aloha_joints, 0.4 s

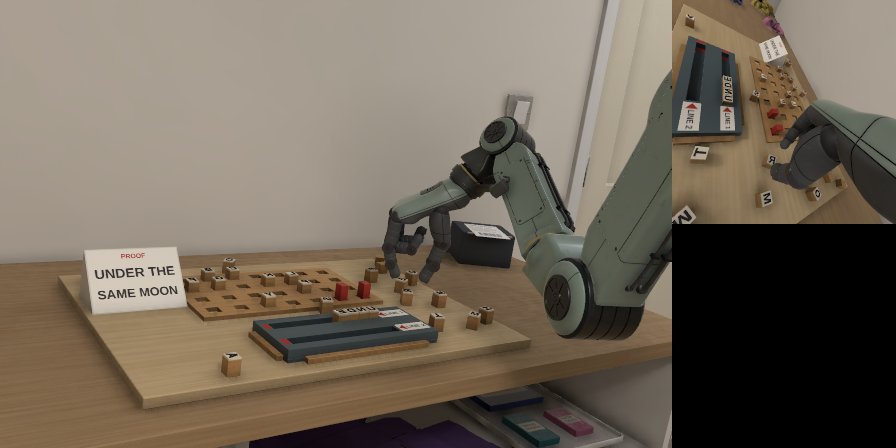R joints 26 21 103 36 -105 -56, 596 -117 75, 2 -2 -100, 71 70 0, 16, tips 19 32 149, 20 81 150, 8 52 89, -14 48 80. Torso joints 661. Camera -211 729 398, 75 -62 -22, -61 -78 12
[0.453, 0.361, 1.794, 0.620, -1.825, -0.980, 0.13, 0.019, 0.032, 0.149, 0.020, 0.081, 0.150, 0.008, 0.052, 0.089, -0.014, 0.048, 0.080, 0.661]

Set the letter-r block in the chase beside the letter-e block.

[0.459, 0.403, 1.702, 0.668, -1.875, -1.088, 0.14, 0.019, 0.032, 0.149, 0.020, 0.081, 0.150, 0.008, 0.052, 0.089, -0.014, 0.048, 0.080, 0.661]
